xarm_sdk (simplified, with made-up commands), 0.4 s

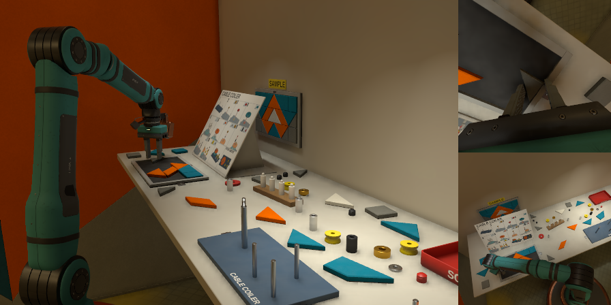R 590 361 29, 0 0 -100, -41 91 1, 41. Camera -245 -1051 389, 64 74 -22, 75 -66 -3
arm.set_servo_cartesian([590.4, 360.5, 28.5, 179.7, -0.1, -156.0])
arm.set_gripper_position(315)

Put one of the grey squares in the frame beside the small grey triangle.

arm.set_servo_cartesian([589.0, 399.7, 71.4, 179.7, 0.0, -167.2])
arm.set_gripper_position(465)
